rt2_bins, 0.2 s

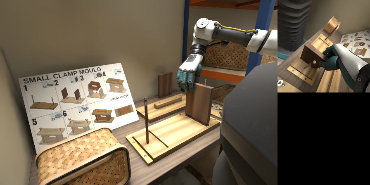R 371 -361 165, -9 -2 -100, 12 99 -3, 11, tips 19 38 125, 22 66 125, 3 63 123, -12 65 122, -28 80 109. Base. Camera 120 212 379, 67 -65 -36, -71 -70 -6

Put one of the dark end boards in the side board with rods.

0 128 128 125 127 129 129 255 128 128 128 128 128 128 128 128 128 128 128 128 128 128 128 128 128 128
